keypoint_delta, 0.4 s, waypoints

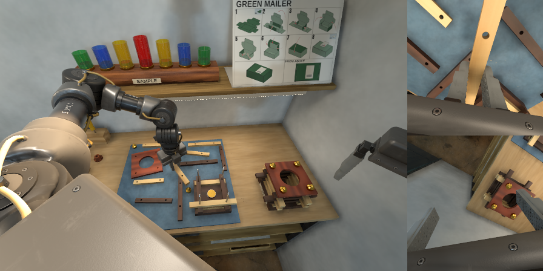R 319 294 137, 0 100 0, -73 0 68, 110. L -127 631 421, 0 100 0, 80 0 59, 19. Base. Head 32 46. Camera 761, 0 72 70, 100 0 0

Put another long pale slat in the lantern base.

R500500500 L552448468482501505517501496 B500500500
